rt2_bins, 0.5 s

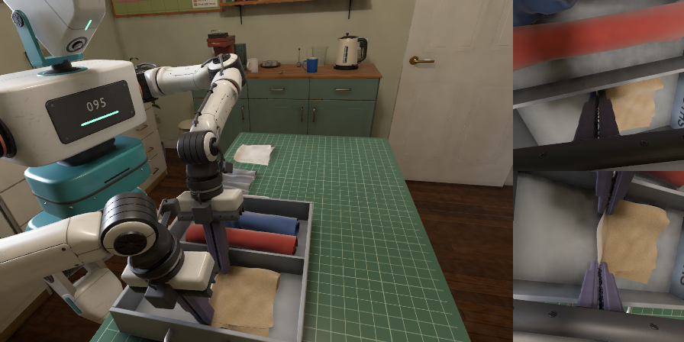R 529 -178 38, 9 24 -97, 96 24 15, 4. L 501 -73 39, 19 -17 -97, 96 23 14, 3. Base. Camera 773 -403 508, -41 76 -50, 89 45 -5

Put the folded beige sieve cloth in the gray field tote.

0 125 127 127 128 129 128 195 126 127 126 127 130 128 195 128 128 128
